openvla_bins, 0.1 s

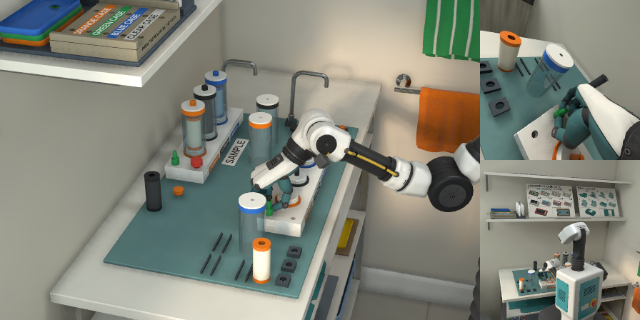R 63 117 1794, -3 88 48, -97 8 -22, 6, tips 17 32 106, 18 61 108, 6 45 64, -10 42 57, -21 41 52. Base. Camera 1889, -1 -86 -51

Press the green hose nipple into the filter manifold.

128 129 129 128 128 128 0 129 129 127 128 127 127 128 128 127 127 129 127 128 128 128 128 128 128
